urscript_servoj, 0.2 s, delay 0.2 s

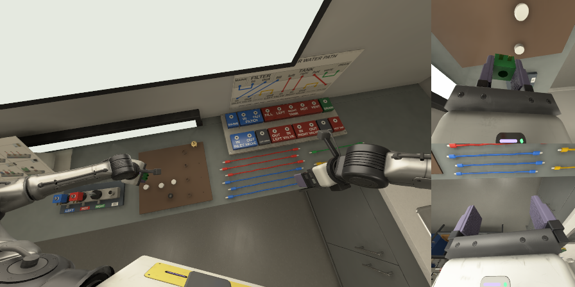R joints -46 139 18 135 84 -37 46, 370 -269 332, 7 6 -100, 52 -85 -1, 94. L joints 11 71 -59 121 46 -65 -35, 273 364 100, 0 0 -100, -100 -2 0, 33. Torso joints 614. Base. Head 12 69. Camera 215 12 838, 36 8 -93, 21 -98 0
servoj([-0.8064, 2.4241, 0.3118, 2.3562, 1.4641, -0.6440, 0.7977]) # right
rq_move(0) # right
servoj([0.1956, 1.2377, -1.0213, 2.1141, 0.7991, -1.1349, -0.6194]) # left
rq_move(164) # left
set_torso([0.614])
set_base([0.000, 0.000, 0.0000])
set_head([0.2114, 1.1986])

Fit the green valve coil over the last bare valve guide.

servoj([-0.8068, 2.4252, 0.3122, 2.3563, 1.4631, -0.6447, 0.7996]) # right
servoj([0.1234, 1.5220, -1.1057, 2.1326, 0.8510, -0.8249, -1.2198]) # left
rq_move(254) # left
set_base([0.000, 0.000, 0.0002])
